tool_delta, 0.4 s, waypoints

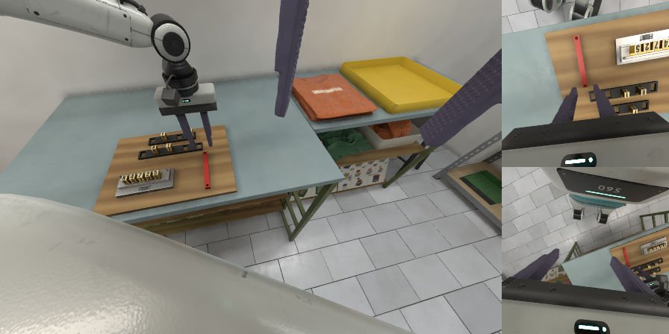R 100 96 138, 0 100 0, -95 0 31, 128. L -150 358 367, -1 100 0, -98 -1 -19, 40. Base. Camera 430, 0 79 61, 100 0 0

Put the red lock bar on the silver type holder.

R500500500 L498499545501500496500 B500500500
